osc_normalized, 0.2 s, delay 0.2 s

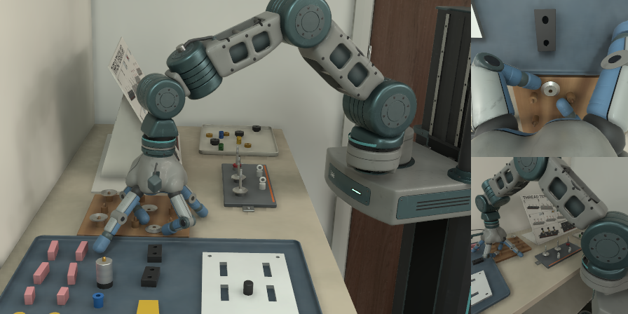R 638 160 2, 4 2 -100, 48 -88 0, 42, tips 0 -31 128, 124 0 138, 0 31 127, -125 0 138. Base. Camera 873 1170 504, -34 -89 -32, -94 34 4

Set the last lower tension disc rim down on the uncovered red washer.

[0.000, 0.000, 0.000, 0.000, 0.000, 0.000, 0.65, 0.000, 0.022, -0.003, 0.000, 0.000, 0.000, 0.000, -0.019, 0.000, 0.000, 0.000, 0.000, 0.000, 0.000, 0.000]
